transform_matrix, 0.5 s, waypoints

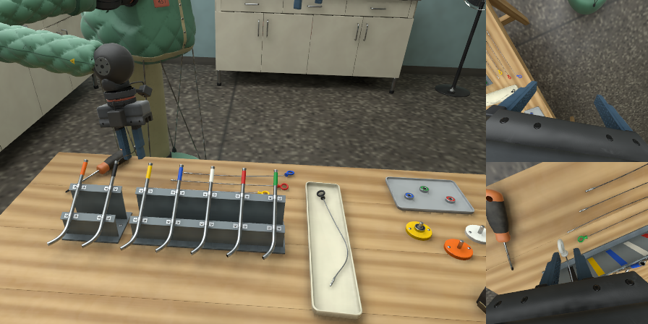R 705 -640 102, 24 -9 -97, 87 45 18, 26. L 813 -66 384, 0 0 -100, 0 100 0, 110. Camera 1365 -1078 568, -51 67 -54, 79 62 2
right matrix: -0.420 0.874 0.243 0.705 0.889 0.451 -0.086 -0.640 -0.184 0.180 -0.966 0.102; gripper: 0.026
left matrix: -1.000 0.000 -0.002 0.813 0.000 1.000 0.003 -0.066 0.002 0.003 -1.000 0.384; gripper: 0.110

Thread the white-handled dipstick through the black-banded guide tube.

right matrix: -0.421 0.874 0.242 0.705 0.889 0.451 -0.085 -0.641 -0.183 0.179 -0.967 0.101; gripper: 0.000
left matrix: -1.000 0.000 0.000 0.814 0.000 1.000 0.002 -0.065 0.000 0.002 -1.000 0.384
